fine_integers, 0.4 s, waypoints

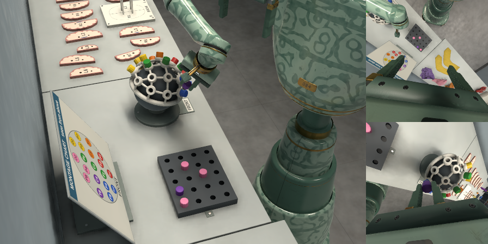R 304 -321 1039, -3 -49 -87, 28 -84 46, 23. L 405 -74 1413, 0 0 -100, 0 100 0, 110. Base. Camera 1180 427 1959, -55 -48 -69, -67 74 2
30418,-32116,103885,26154,3659,-1426,2343,40511,-7397,141271,7,-31405,1,11000,0,0,0

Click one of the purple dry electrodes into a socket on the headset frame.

28731,-38723,104818,24671,4280,-2135,1245,40490,-7408,141278,7,-31413,-2,11000,-1,3,3
